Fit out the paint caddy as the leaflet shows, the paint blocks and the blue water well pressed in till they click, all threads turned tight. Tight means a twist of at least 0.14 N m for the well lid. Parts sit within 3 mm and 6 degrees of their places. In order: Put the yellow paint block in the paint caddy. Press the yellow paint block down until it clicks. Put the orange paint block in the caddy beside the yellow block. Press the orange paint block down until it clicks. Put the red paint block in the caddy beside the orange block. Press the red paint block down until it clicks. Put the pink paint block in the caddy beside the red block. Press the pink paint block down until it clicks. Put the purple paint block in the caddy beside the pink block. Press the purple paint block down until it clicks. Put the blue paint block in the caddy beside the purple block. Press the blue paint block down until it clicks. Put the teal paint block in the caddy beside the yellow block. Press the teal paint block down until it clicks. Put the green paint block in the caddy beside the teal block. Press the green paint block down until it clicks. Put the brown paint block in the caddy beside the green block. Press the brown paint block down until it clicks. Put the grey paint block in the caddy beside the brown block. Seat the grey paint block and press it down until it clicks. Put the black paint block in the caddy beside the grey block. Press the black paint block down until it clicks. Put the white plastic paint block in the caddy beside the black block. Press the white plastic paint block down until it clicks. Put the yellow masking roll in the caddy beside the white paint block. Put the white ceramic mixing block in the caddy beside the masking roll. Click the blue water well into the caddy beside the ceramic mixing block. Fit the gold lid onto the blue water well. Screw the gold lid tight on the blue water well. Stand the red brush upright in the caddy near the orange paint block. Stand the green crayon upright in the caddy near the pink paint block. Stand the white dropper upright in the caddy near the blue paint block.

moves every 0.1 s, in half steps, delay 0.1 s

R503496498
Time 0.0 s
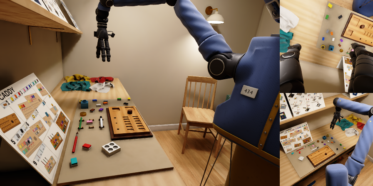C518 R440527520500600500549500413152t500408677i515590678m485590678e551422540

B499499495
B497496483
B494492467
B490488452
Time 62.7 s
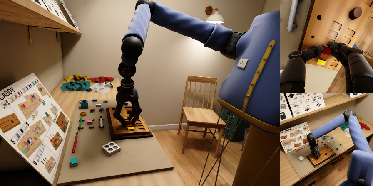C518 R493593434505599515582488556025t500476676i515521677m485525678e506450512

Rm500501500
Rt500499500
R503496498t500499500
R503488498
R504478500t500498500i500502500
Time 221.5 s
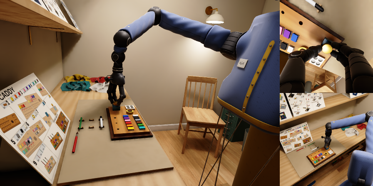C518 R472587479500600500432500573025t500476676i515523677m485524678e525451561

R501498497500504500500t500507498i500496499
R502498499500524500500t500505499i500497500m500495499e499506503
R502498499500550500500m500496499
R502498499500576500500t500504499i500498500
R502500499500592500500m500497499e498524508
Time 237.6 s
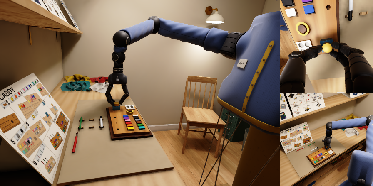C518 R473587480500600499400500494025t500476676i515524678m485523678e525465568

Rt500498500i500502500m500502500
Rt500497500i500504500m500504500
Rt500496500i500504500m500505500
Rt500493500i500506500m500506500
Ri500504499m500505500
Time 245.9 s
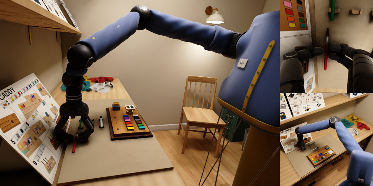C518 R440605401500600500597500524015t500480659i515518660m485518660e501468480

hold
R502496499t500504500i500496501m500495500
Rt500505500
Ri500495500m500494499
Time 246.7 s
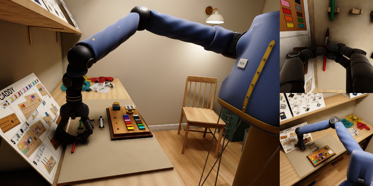C518 R440605402500600500597500524003t500486659i515511661m485510661e500468480

Rt500502498i500498498m500497498
Rt500504498
hold
hold
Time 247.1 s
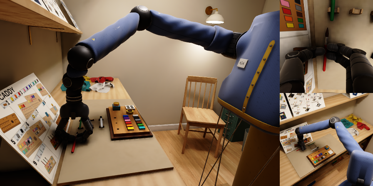C518 R440605402500600500597500524002t500486659i515511660m485510660e500468480

R502490499
R502482499
R502478499
R503476498
R503470498498508501500
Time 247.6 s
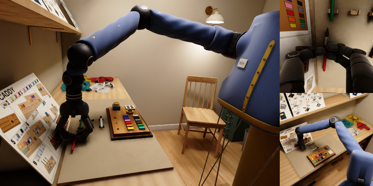C518 R440603402500600500597500524002t500486659i515511660m485510660e501466480

R504462500496518505500
R512448505485542511500
R518434508475566516500e503490620
R521436513468582516500e507502636
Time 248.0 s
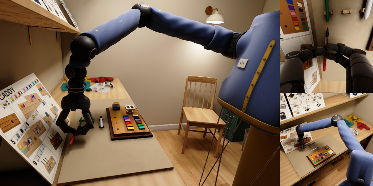C518 R441595402496600496600505509002t500486659i515511660m485510660e501463489

R525448509462586514500e510522632
R528460509458586515500e512538628
R531464510454588512500e517546624
R532466512448588509500e520554617
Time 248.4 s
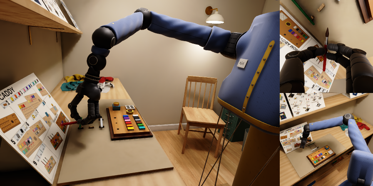C518 R445584404476595479585510448002t500486659i515511660m485510660e503465517

R535468513445586508500e521558603
R537472513441582505500e521562591
R541478512439580502500e520566576
R539482512436576499500e519570567
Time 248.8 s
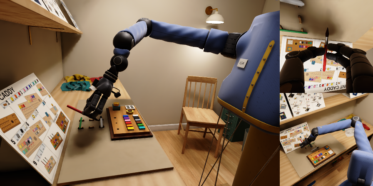C518 R452576407450579466529478407002t500486659i515511660m485510660e509478542

R542486513432574497500e518574561
R541486516428572494500e521574557
R540490514426570491500e520582548
R542494513423566486500e524588546
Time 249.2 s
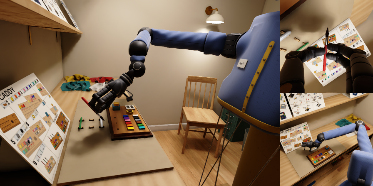C518 R459573410434565462485440421002t500486659i515511660m485510660e512488550

R541496512420560485500e532590549
R538500511419556481500e537596555
R535500510418550480500e546594561
R534502511418544477500e555590565
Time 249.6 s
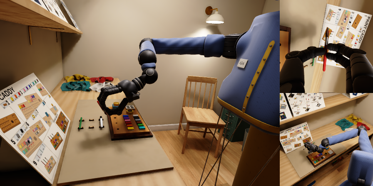C518 R468571413423551461449415490002t500486659i515511660m485510660e519510562

R530502508420536476500e560584567
R526502506422530475500e564582565
R523504508422524475500e568580560
R520506507418520473500e571580557
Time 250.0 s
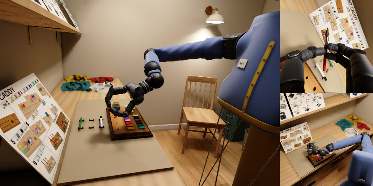C518 R473572415421543457440433544002t500486659i515511660m485510660e527523571

R517510506416516473500e571580549
R515512506420510476500e566572541
R510510506441504485500e552552531
R507510501463500491500e534534520
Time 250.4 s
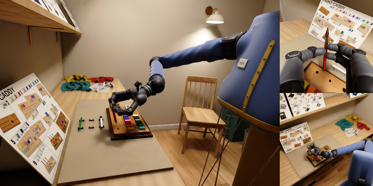C518 R477573417422532446439483577002t500486659i515511660m485510660e540537580

R503506498483500498500e518520508
hold
hold
hold
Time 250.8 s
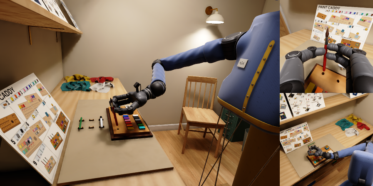C518 R477574418423526441439499579002t500486659i515511660m485510660e544542582

hold
hold
R503498496
hold
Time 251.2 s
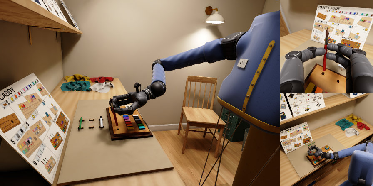C518 R477574418423525441439499579002t500486659i515511660m485510660e544542582

R503498496
hold
hold
R506504499
R510510501
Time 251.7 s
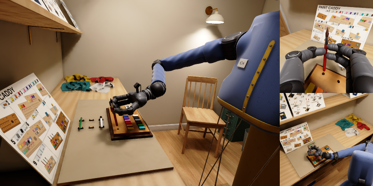C518 R477575417423525441439499579002t500486659i515511660m485510660e544542582

R511512503498500501500
R511510503
R506510499
R500508496
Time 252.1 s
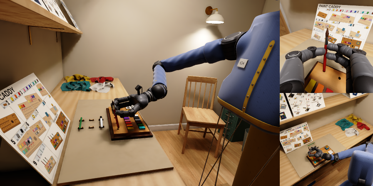C518 R479578418423525441439499579002t500486659i515511660m485510660e546545582

R496506493
R497504495
R503502498497500506500
R511502503494500510500
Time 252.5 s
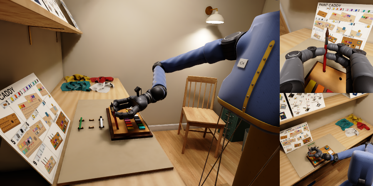C518 R478579417423524441439499579002t500486659i515511660m485510660e546546581

R514502508489500513500
R514500508488500516500
R512500505492500511500
Re504506500
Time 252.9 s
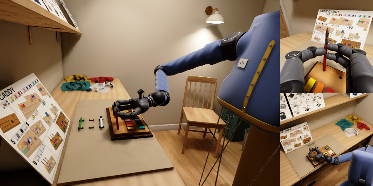C518 R480580419422514439439499579002t500486659i515511660m485510660e550553582

hold
hold
R504502500497500504500
R506506503495500507500
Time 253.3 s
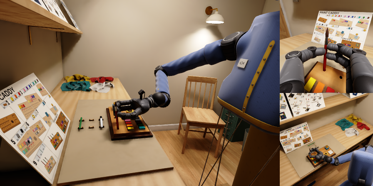C518 R481579419421512439439499579002t500486659i515511660m485510660e550554581

R510514506491500509500
R513518507489500513500
R512516505491502512500
R511510503493502508500i500499500
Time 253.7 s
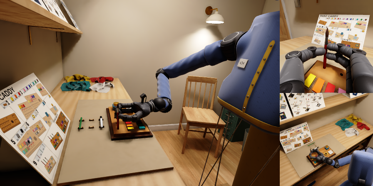C518 R482583421421503439439499579002t500486659i515511660m485510660e554559581

R508504502497500506500t500501499m500499499
R505500502t500499500i500501500m500501500
Rt500498500i500503500m500502500
Rt500496500i500504500m500504500
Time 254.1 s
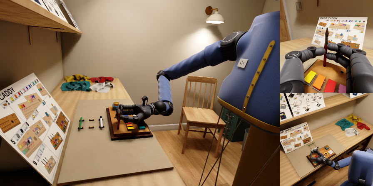C518 R483584421421498439439499579004t500485659i515512660m485511660e556562580

Rt500491500i500510500m500510500
Ri500509500m500510500
Ri500507500m500508500
hold
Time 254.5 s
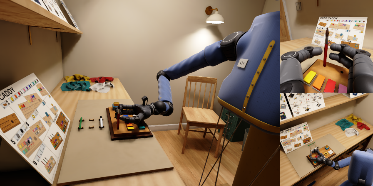C518 R483584421421498439439499579021t500477659i515520660m485520660e556562580

hold
hold
hold
R514498508
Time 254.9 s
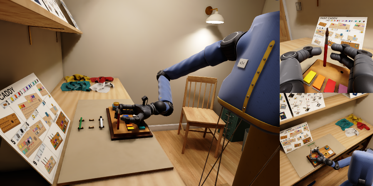C518 R483584421421498439439499579024t500476659i515522660m485523660e556562580

R525496516503500501500e512488521
R527492524520500507500e510468534
R523484524542498513500t500504500i500496500m500496500
R504482519566494520500t500504499i500499499m500498499
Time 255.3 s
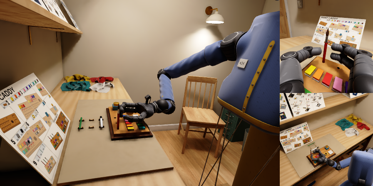C518 R488583425421502439439489579024t500476659i515522660m485523660e558560584

R486484508584490527500t500503500i500497500m500497500e474410531
R474486503588484526500t500501500i500499500m500499500e464398525
R471486502584480524500t500499500i500500501e462390521
R471488505578478521500t500500499i500499500m500499500e464390518
